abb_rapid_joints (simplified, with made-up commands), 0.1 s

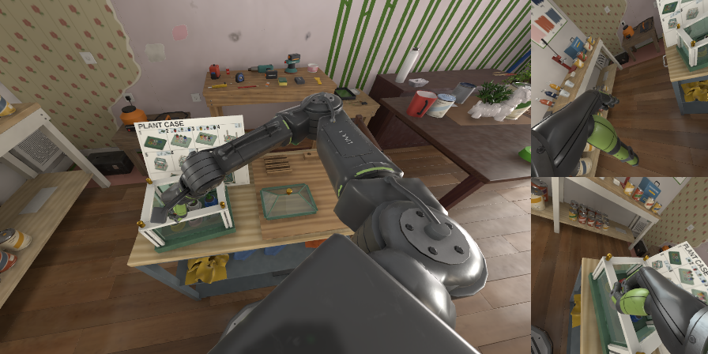R joints 90 37 -98 123 53 -63 71, 422 -28 187, -5 8 -100, 89 45 -1, 0, tips 35 65 102, 21 42 64, 5 40 64, -10 38 59, -22 37 55. L joints 69 125 -50 132 105 -62 15, 279 426 344, 0 0 -100, -100 0 0, 96, tips 15 12 123, 21 -106 124, 4 -106 125, -13 -107 122, -28 -104 102. Torso joints 462. Base. Head -39 48. Camera 83 -47 630, 53 -42 -74, -63 -78 0
T_ROB_R: MoveAbsJ [89.6,37.1,-97.6,123.1,53.2,-63.1,71.1], v10, fine, tool0;
T_ROB_R: g_MoveTo 0.0;
T_ROB_R: Set_thumb [35.1,65.1,101.8];
T_ROB_R: Set_index [20.6,42.1,63.7];
T_ROB_R: Set_middle [5.4,40.4,64.1];
T_ROB_R: Set_ring [-9.9,37.6,58.9];
T_ROB_R: Set_little [-22.2,37.4,54.6];
T_ROB_L: MoveAbsJ [69.1,124.6,-50.3,132.2,104.6,-62.0,15.1], v10, fine, tool0;
T_ROB_L: g_MoveTo 96.0;
T_ROB_L: Set_thumb [15.0,12.0,123.1];
T_ROB_L: Set_index [21.1,-105.6,124.2];
T_ROB_L: Set_middle [4.0,-106.2,125.3];
T_ROB_L: Set_ring [-12.6,-106.9,121.5];
T_ROB_L: Set_little [-28.2,-104.4,102.2];
Set_torso [461.9];
Set_base [0.0,0.0,0.0];
Set_head [-38.7,47.6];

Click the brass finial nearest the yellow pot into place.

T_ROB_R: MoveAbsJ [89.9,27.9,-97.5,115.4,53.7,-63.4,72.8], v400, fine, tool0;
T_ROB_R: Set_thumb [35.1,65.4,102.0];
T_ROB_R: Set_index [20.7,42.1,63.6];
T_ROB_R: Set_middle [5.4,40.4,64.0];
T_ROB_R: Set_ring [-9.9,37.6,58.7];
T_ROB_R: Set_little [-22.1,37.4,54.9];
